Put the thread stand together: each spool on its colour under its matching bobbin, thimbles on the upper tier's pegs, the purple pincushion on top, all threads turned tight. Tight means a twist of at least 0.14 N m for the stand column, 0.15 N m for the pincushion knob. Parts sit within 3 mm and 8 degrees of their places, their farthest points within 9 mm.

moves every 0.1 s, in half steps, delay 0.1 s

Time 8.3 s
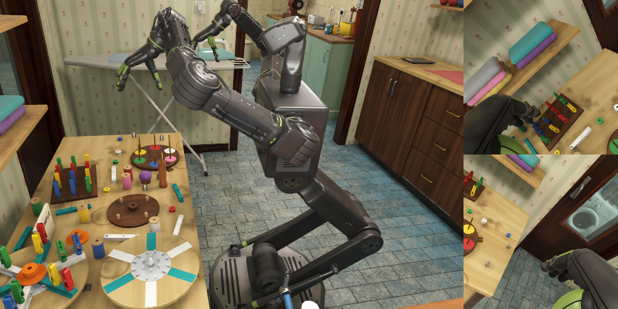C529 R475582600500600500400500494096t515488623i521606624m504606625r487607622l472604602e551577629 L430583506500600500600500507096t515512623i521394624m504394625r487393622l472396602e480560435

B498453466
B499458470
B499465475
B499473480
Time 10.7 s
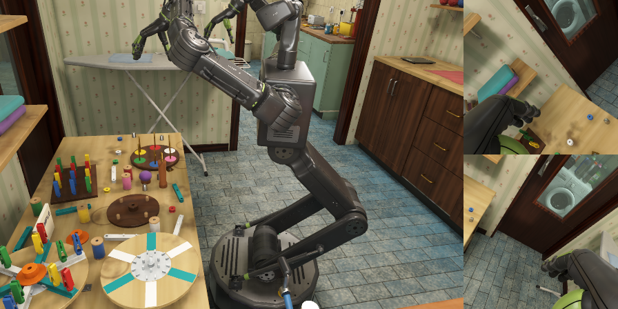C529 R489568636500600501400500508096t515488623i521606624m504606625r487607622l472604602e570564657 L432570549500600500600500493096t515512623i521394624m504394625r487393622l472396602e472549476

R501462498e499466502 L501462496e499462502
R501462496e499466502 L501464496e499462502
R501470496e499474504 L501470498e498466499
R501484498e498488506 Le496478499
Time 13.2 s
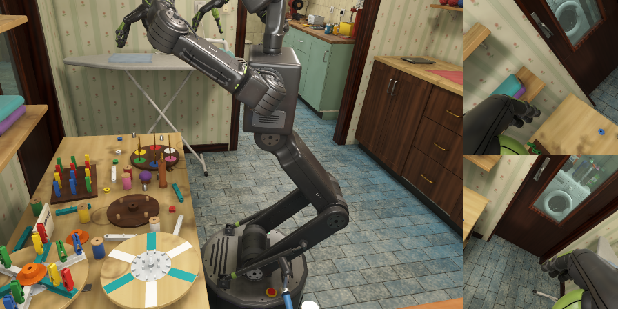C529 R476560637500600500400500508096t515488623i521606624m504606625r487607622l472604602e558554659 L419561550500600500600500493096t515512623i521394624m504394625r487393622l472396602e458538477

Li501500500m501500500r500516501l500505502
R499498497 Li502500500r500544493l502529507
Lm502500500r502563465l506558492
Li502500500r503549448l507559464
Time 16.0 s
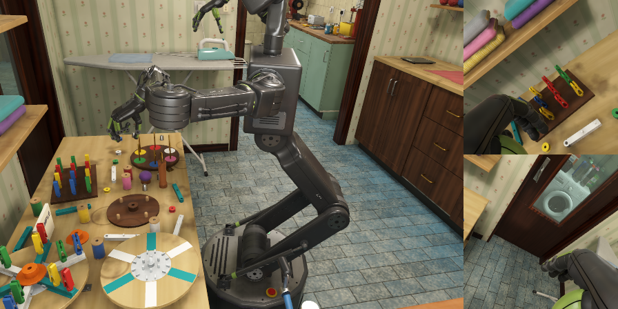C529 R476559637500600500400500508096t515488623i521606624m504606625r487607622l472604602e558554658 L418628492500600500595500531041t515481624i523425625m506425626r490460566l479461559e466574426

L498560487500486500500
L500544494500490500500
L501524498500494500500
hold
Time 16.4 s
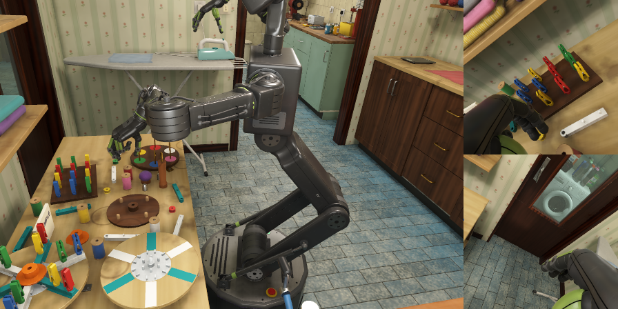C529 R476560637500600500400500508096t515488623i521606624m504606625r487607622l472604602e558554659 L418640489500600500592500540041t515481624i523425625m506425626r490460566l479461559e465580427

hold
hold
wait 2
L501496496
hold
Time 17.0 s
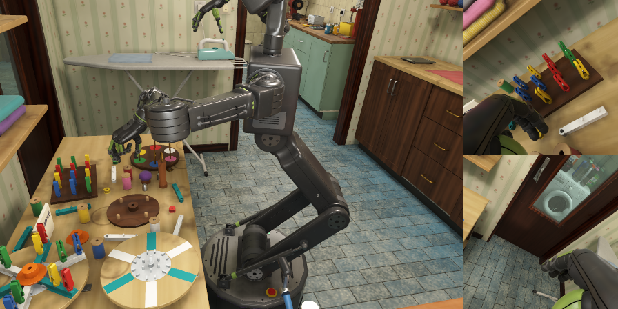C529 R476560637500600500400500508096t515488623i521606624m504606625r487607622l472604602e558554659 L418640489500600500591500541041t515481624i523425625m506425626r490460566l479461559e465580427

hold
hold
L500512500
L497524503e492502510
L495530502e494510511
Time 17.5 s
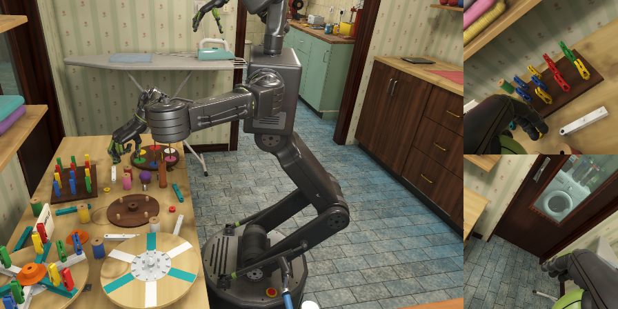C529 R476560637500600500400500508096t515488623i521606624m504606625r487607622l472604602e558554659 L418641489500600500591500541041t515481624i523425625m506425626r490460566l479461559e465580427

L497530501e495514509
L499536502
L500538500t500494500i500505500m500507499
L501526498t500488500i500511500m500512499
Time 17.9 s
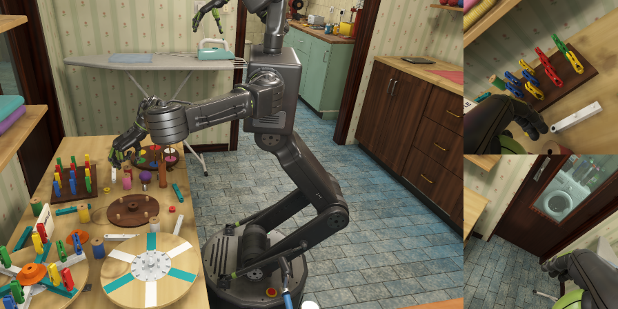C529 R476560637500600500400500508096t515488623i521606624m504606625r487607622l472604602e558554659 L417650490500600500591500541041t515481624i523425625m506425626r490460566l479461559e463584430

L501520498m500511500
L501510498t500498500i501500500m500501500
Lt500495499i500500499m500501499r500500498l500500498
Lt501491497i499502499m500504498r500500497
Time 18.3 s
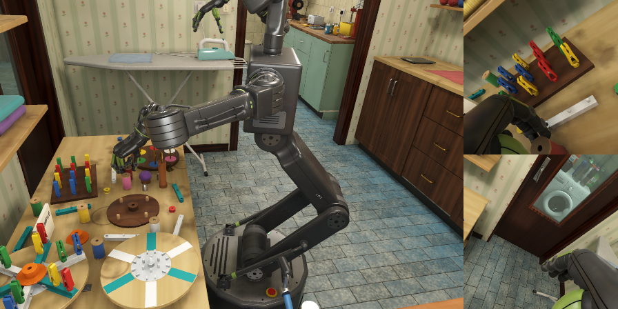C529 R476560637500600501400500508096t515488623i521606624m504606625r487607622l472604602e558554659 L416654490500600500591500540024t515473624i524434625m506434626r490460566l479461559e463586430

L501500498i499504499m500504498l501500497
Lt500494499m500505499r500500497
Lt500494499r500500497l501499498
Ll501499498
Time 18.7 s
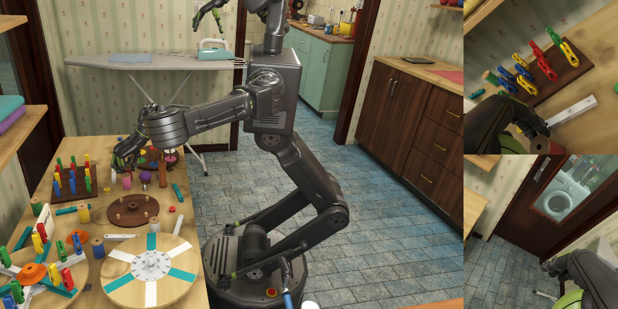C529 R476560637500600500400500508096t515488623i521606624m504606625r487607622l472604602e558554659 L417654490500600500591500541022t516471624i523433625m506434625r490460563l479461556e463586430

Lt500492498i500503499r500500497l500500498
Li500504500m500505498l500500498
Lt500491498r500500497l500500498
L501500498r500499497l500499498
Lm500506498l500499498
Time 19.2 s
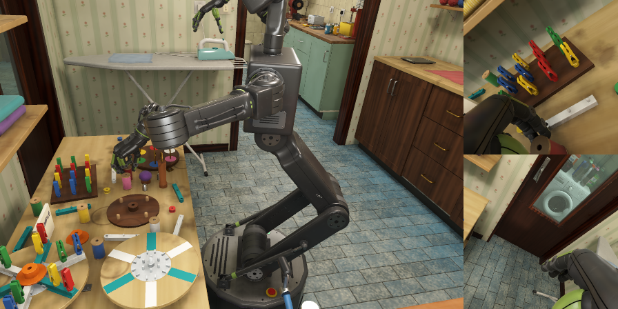C529 R476560637500600500400500508096t515488623i521606624m504606625r487607622l472604602e558554659 L417654490500600500591500541022t516471624i524434625m506435625r490460559l479460553e463586430

hold
hold
L501484498r499499499l500499499
L501464498
L502438501
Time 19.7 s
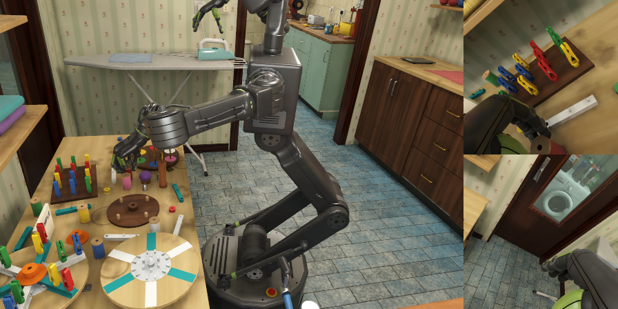C529 R476560637500600500400500508096t515488623i521606624m504606625r487607622l472604602e558554659 L417651490500600500591500541022t516471624i524434625m506435625r490459557l478458551e464584429

L505418504r500498499e498456499
L507410522
L511414542500502500500
L513436553498516499500
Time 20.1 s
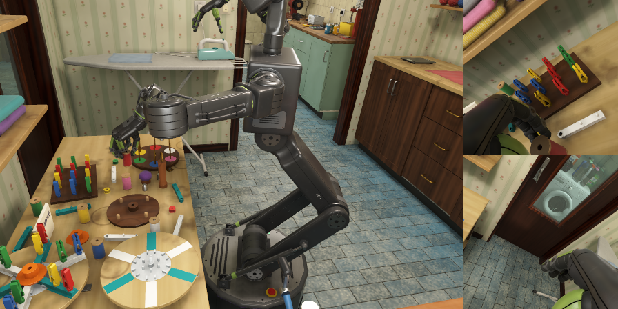C529 R476559637500600501400500508096t515488623i521606624m504606625r487607622l472604602e558554659 L418634493499600501591500540022t516471624i524434625m506435625r490457556l478458551e462575431

L513462560498530499500
L517478572500536500500
L520484588502536501500e474490544
L523488597500536500500e470486555
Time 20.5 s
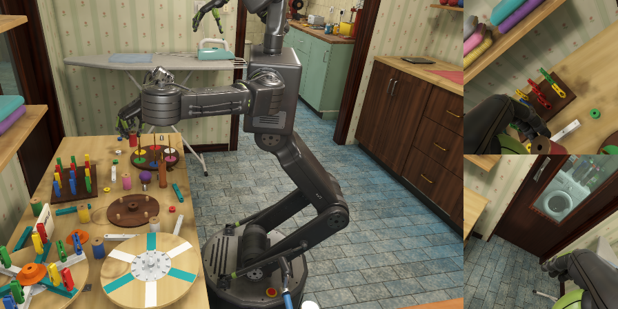C529 R476560637500600501400500508096t515488623i521606624m504606625r487607622l472604602e558554659 L420626506500600500597501523022t516471624i524434625m506435625r490457556l478458551e459573437

L525490598500536500500e472490562
L523492591501536498500e477498553
L519492579503536499500e484498547
L516496558502532501500
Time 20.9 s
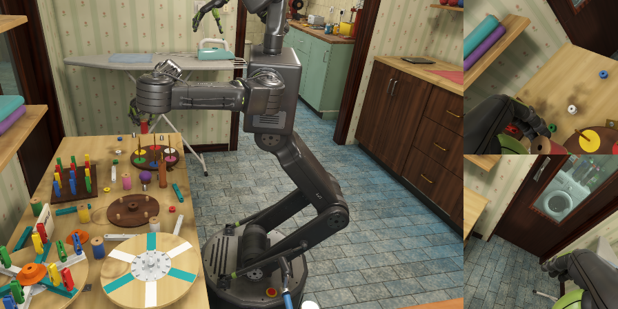C529 R476560637500600500400500508096t515488623i521606624m504606625r487607622l472604602e558554659 L425624528500600499600500495022t516471624i524434625m506435625r490457556l478458551e452571450

L511502540502526501500
L510508537502516501500
L511516540
L508524530
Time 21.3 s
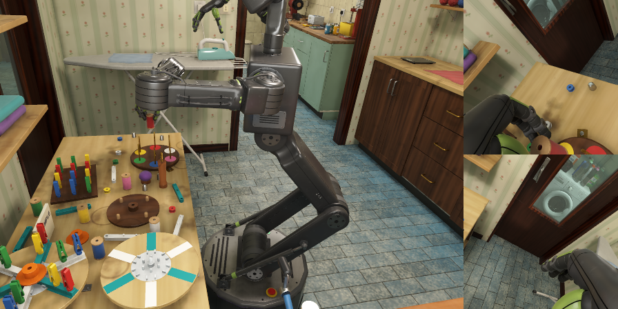C529 R476559637500600501400500508096t515488623i521606624m504606625r487607622l472604602e558554659 L428626541500600500597500475022t516471624i524434625m506435625r490457556l478458551e450572459

L505526517
L502516505
L503504499
hold
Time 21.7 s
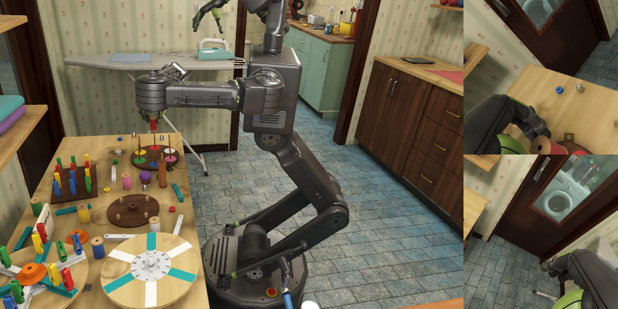C529 R476560637500600500400500508096t515488623i521606624m504606625r487607622l472604602e558554659 L429630544500600500597500475022t516471624i524434625m506435625r490457556l478458551e449575461

L501498498
L501500498
L503506499
L503514499502500501500
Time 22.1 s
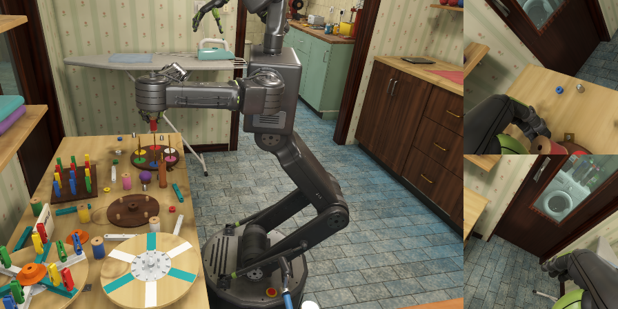C529 R476560637500600500400500508096t515488623i521606624m504606625r487607622l472604602e558554659 L429631544500600500597500476022t516471624i524434625m506435625r490457556l478458551e449575461

L503518499
L503522499t499491498i499504499m500505499e499508504
L501534498e499514508
L501548498e499524508
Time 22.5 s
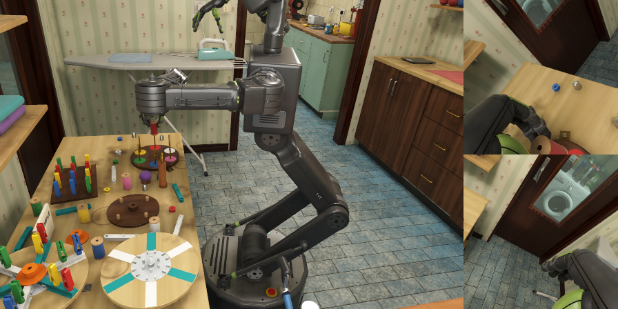C529 R476560637500600500400500508096t515488623i521606624m504606625r487607622l472604602e558554659 L429637545499600501597501476022t515471624i523434625m506434625r490457556l478458551e449578462

L501554498
L501548498
L503536499
L503524499t500493498i500503499m500504498
